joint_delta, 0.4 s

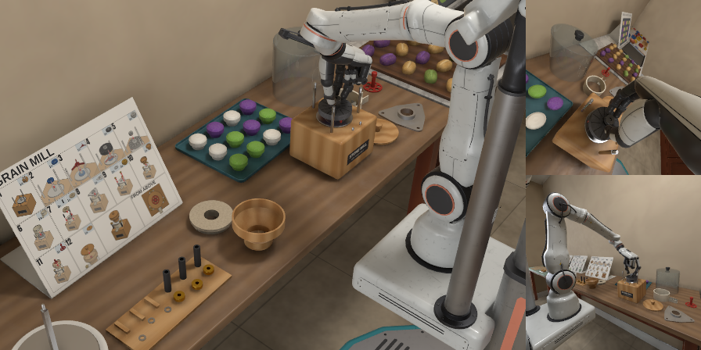R joints 6 -3 117 -62 75 75, 506 -172 202, 0 1 -100, 11 -99 -1, 27, tips 18 42 176, 34 90 177, 9 91 177, -14 59 83, -31 57 76. Torso joints 456. Base. Camera -419 1211 1275, 50 -59 -63, -76 -65 1

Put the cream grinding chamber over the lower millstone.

R500485465498548446501t503500500i500501500m500500501r500496507l501498509 B500500500
